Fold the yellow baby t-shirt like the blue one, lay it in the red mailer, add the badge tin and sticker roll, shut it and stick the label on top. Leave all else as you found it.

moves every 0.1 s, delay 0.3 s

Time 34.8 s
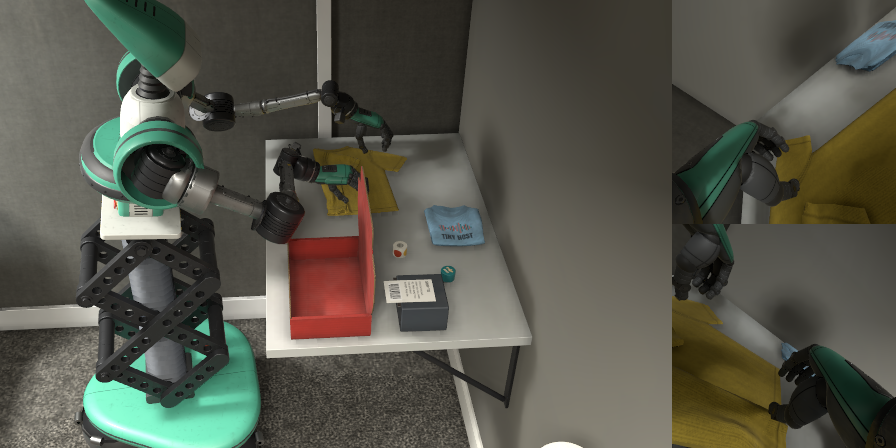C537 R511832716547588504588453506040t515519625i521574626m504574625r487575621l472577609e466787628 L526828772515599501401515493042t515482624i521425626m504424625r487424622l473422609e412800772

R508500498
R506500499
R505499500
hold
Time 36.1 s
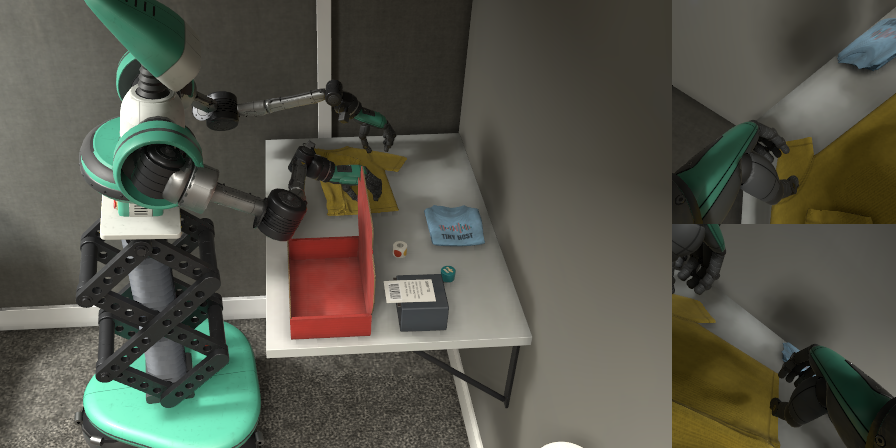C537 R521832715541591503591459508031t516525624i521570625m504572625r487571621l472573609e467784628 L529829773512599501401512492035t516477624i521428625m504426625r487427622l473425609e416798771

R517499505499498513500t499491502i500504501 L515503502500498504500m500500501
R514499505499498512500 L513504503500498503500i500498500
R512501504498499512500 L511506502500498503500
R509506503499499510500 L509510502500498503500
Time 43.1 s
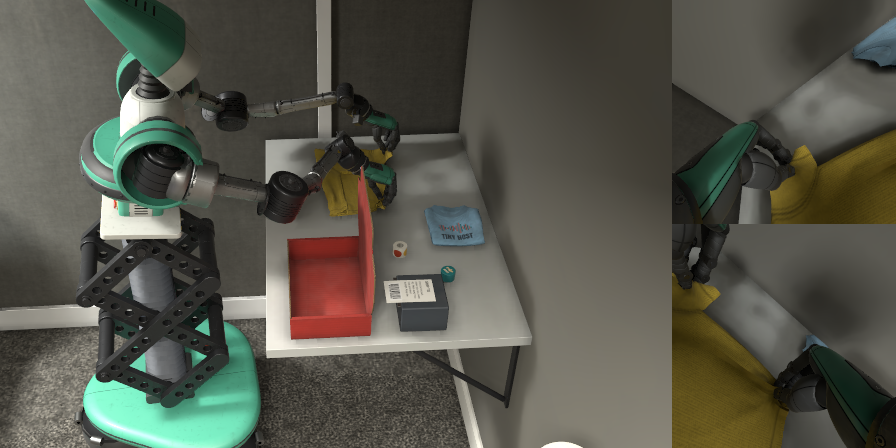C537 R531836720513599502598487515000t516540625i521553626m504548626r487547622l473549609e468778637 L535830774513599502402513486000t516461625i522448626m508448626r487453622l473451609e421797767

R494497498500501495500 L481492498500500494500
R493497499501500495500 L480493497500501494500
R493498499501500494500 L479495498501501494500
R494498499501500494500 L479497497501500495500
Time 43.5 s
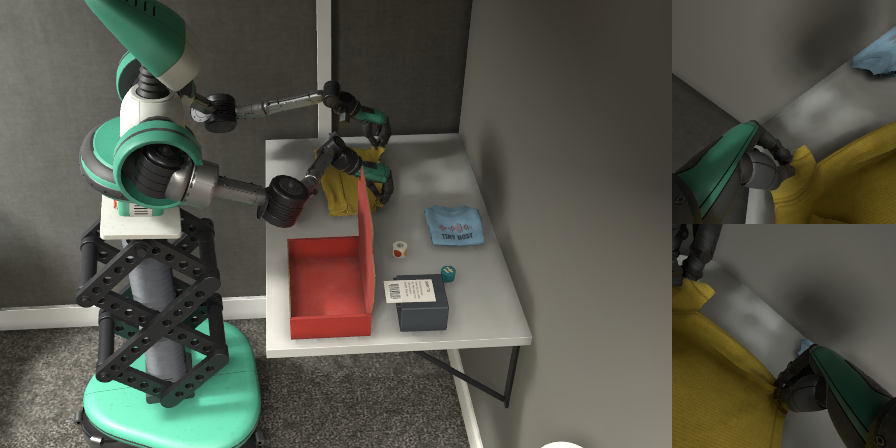C537 R529834720522598503597478514000t516540625i521552626m504548626r487547622l473549609e468779634 L528825773521598503403522486000t516461625i522448626m509448626r487453622l473451609e410801772

R494499499501500494500 L480498497500500495500
R494500499501500494500 L480500497500500495500
R493500499501500494500 L480501498501500495500
R494500499501500494500e501500497 L480503497501500494500
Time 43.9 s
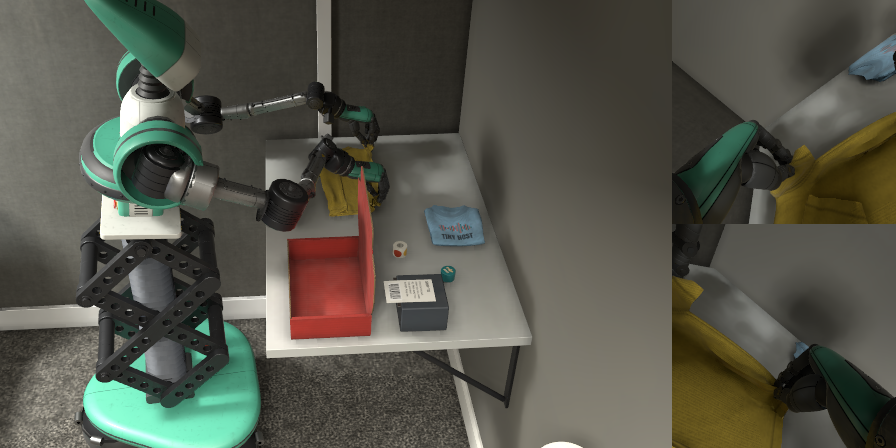C537 R527833719529596504595471513000t516540625i521552626m504548626r487547622l473549609e468780632 L521823772529596505405529486000t516461625i522448626m509448626r487453622l473451609e401804774

R494501499501500495500 L481504497500500494500
R495501499500500495500 L481506498500500495500
R495502499500500494500 L483506498501500495500
R495502500501500494500 L484508498501500494500
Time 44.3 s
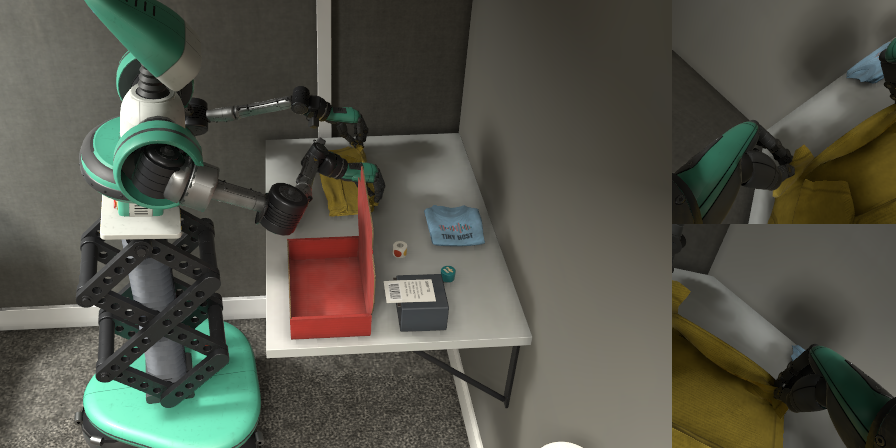C537 R525833719538592506592462513000t516540625i521552626m504548626r487547622l473549609e468781630 L512824771537593505408538487000t516461625i522448626m509448626r487453622l473451609e388806774

R495503499501500494500 L486510498501500494500
R496503499501500494500 L487511498500500495500
R496504499501500495500 L490511499500500495500
R497504500501500495500 L492511499501500495500
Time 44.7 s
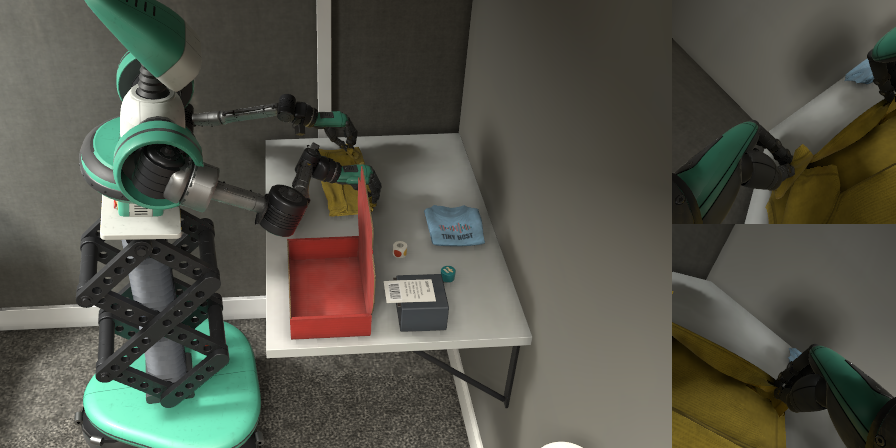C537 R523834719544590506589455513000t516541625i521553626m504548626r487547622l473549609e468783630 L506826770544590506411544487000t516461625i522448626m509448626r487453622l473451609e380808773

R498503500501500495500 L494510499501500495500
R499502500500500495500 L495509499501500496500
R499502500500500496500 L497508499500500496500
R499503500 L498507499500500497500
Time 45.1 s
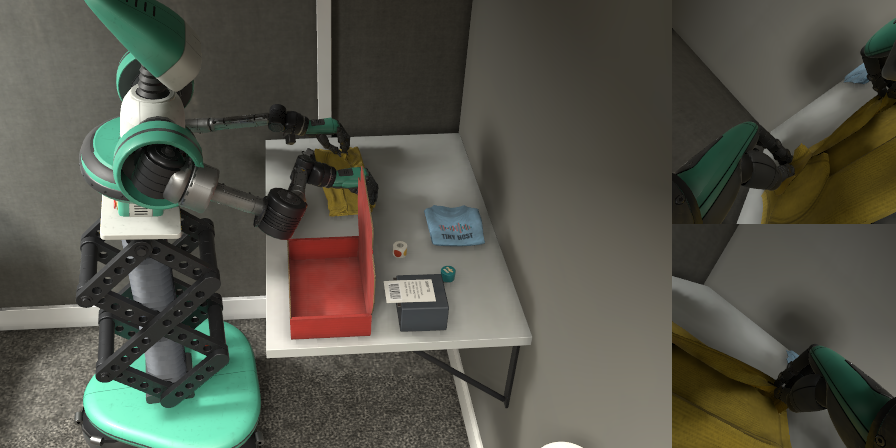C537 R522835718551586507585449512000t516541625i521553626m504548626r487547622l473549609e467785629 L502830769550586507415551488000t516461625i522448626m509448626r487453622l473451609e373810769

R499502499501500498500 L499505500
L499503500501500499500
R500501499500500499500 L500502500500500499500
hold
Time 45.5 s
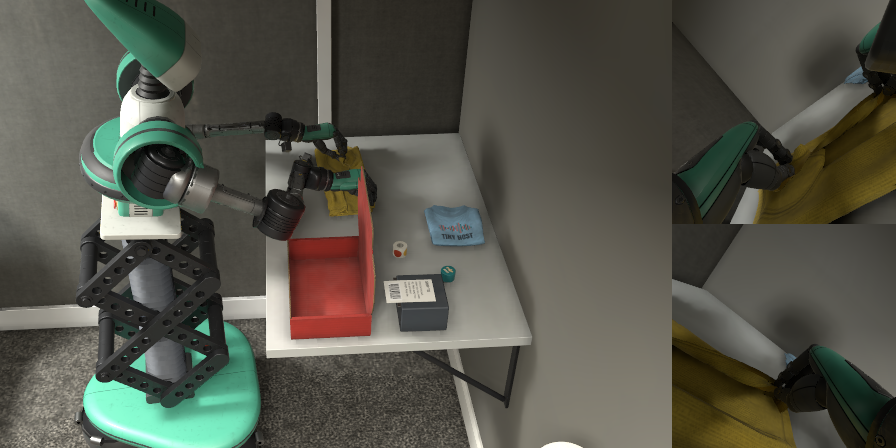C537 R522836718555583508582444512000t516541625i521553626m504548626r487547622l473549609e466786630 L501833769555583507418555488000t516461625i522448626m509448626r487453622l473451609e369811766

R500500500
hold
hold
hold
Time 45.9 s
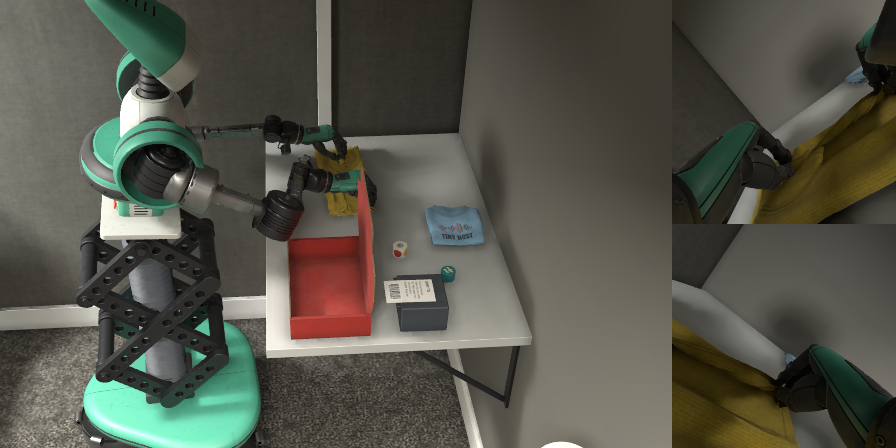C537 R522837718557582508581443512000t516541625i521553626m504549626r487547622l473549609e466786630 L501835769556583508418556488000t516461625i522448626m509448626r487453622l473451609e369812765

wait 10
R499499500500500502500t504535481i498480491m501491494r500503501l499503501 L499499500500500502500t504464481i497521490m496510495r500498500l499498501
R499497500500500504500t501512494i499499498m500507499r499512501l497512502 L498498500500500503500t501487493i498503497m496497498r499489501l497488502
R499496500500500505500t499484500i500517501m500520501r499529502l498524501 L499497500500500504500t500516500i499481500m498480500r499473501l498476501
R499497500499500505500t499472500i500522500m500528500r499527500l500524500 L499498500500500505500t500527501i500478500m499474501r499472500l500475500
R499498500499500505500t499469501i500520499m501522499r501517499 L499498500500500505500t500529501i500475499m500479500r501481499
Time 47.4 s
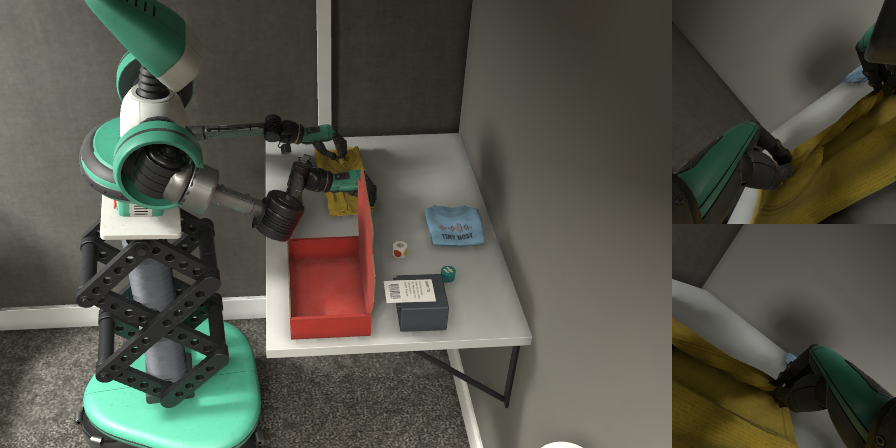C537 R522836718554584508583445512000t516542624i521554626m504551626r487551622l471553610e466786630 L500834769554584508417555488000t515460624i521446626m505448625r487449622l471447611e369811766

R500497501499500504500t500484500i500513499r501508498l502509499 L499498500499500505500t500514500i500487499m499489500r501491499l502491499
R500498500499500505500t500496500i500505499l501506499 L500498499499500504500i500495499r501497499l502494498
R500498500499500505500m500501500l501504499 L501497500500500505500t500499500m500499500
R501497500499500507500 L501498500499500507500i500501500l500498499
